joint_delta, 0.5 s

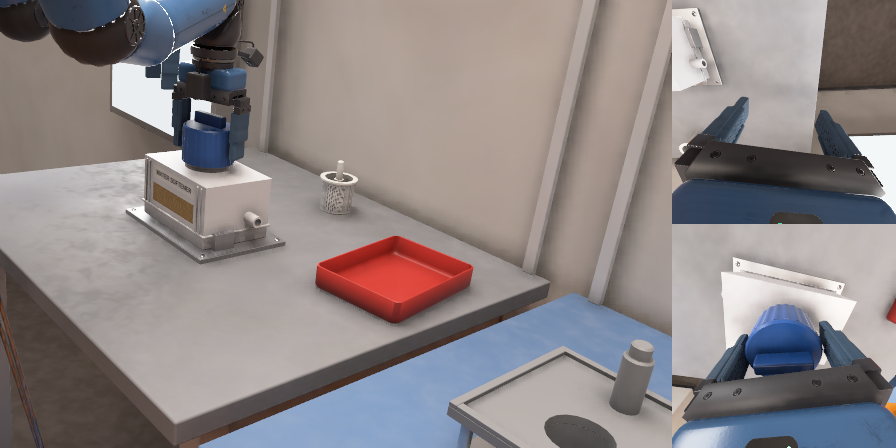R joints -46 27 72 0 -99 -169, 439 161 144, 0 0 -100, 58 -82 0, 94. L joints 33 15 98 0 -114 -33, 448 455 189, 0 0 -100, 0 100 0, 94. Torso joints 845. Base. Camera 40 -906 461, 49 80 -35, 87 -48 12

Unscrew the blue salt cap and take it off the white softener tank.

R500500504500495500476 L500500501500500500500 B500500500
